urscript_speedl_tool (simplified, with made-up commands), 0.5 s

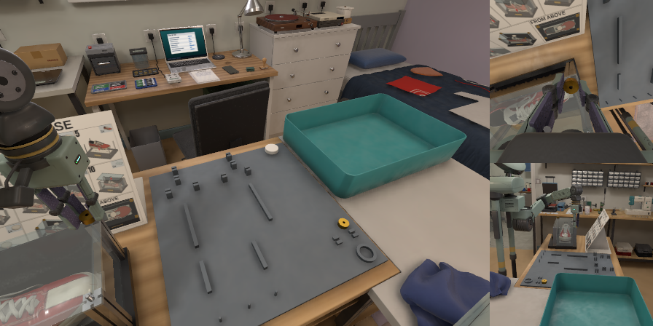R -287 342 253, 1 100 1, 99 -1 15, 25. Base. Head -29 41. Camera 534, 0 66 75, 100 0 0

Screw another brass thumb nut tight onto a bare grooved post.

speedl(in_tool([0.000, 0.000, 0.001, 0.01, 0.01, -1.60]), a=5)
rq_move(180)
set_base([0.000, 0.000, 0.000])
set_head([0.00, 0.00])
